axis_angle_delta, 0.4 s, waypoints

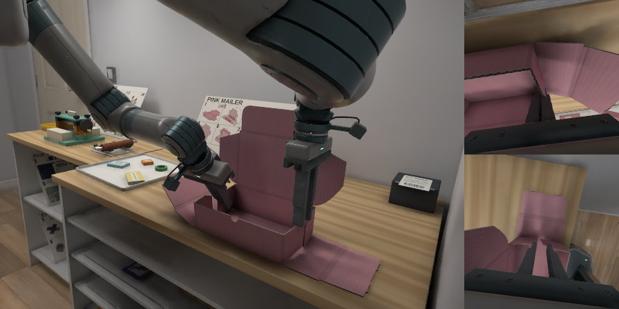R 569 -319 84, 0 0 -100, -94 -34 0, 26. L 534 -82 30, 58 21 -79, -34 94 0, 2. Base. Camera 104 -730 375, 55 80 -26, 83 -56 4

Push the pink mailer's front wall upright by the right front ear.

right position: 0.6 0.3 -1.2; rotation: 0.04 -0.99 0.16 0.1; gripper: 2.6
left position: 0.0 0.0 0.0; rotation: 0.98 -0.10 0.16 0.1; gripper: 2.0
base: 0.0 0.0 0.0
